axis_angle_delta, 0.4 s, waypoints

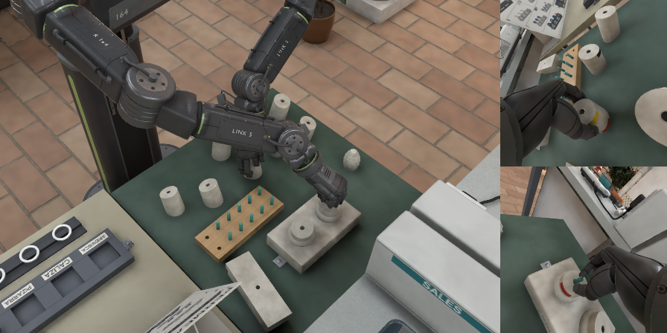R 666 11 87, 3 2 -100, 95 32 4, 6, tips 13 26 104, 13 53 105, 5 36 59, -9 34 52, -18 33 47. L 436 4 44, 4 18 -98, -50 85 14, 42, tips 13 -11 105, 20 -66 106, 5 -66 105, -8 -34 54, -18 -33 49. Base. Camera 998 -637 1067, -42 48 -77, 76 66 0

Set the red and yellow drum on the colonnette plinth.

right position: -0.7 -0.8 2.1; gripper: 0.8; thumb: 0.0 -0.2 0.0; index: 0.0 0.0 0.0; middle: 0.0 0.0 0.2; ring: 0.0 0.0 0.2; little: 0.0 0.0 0.1
left position: 0.0 0.0 0.8; gripper: 2.7; thumb: 0.2 -2.2 -0.4; index: -0.1 1.3 -0.2; middle: 0.0 1.2 -0.3; ring: 0.0 0.0 -0.3; little: 0.2 0.0 -0.3
base: 0.0 0.0 0.0
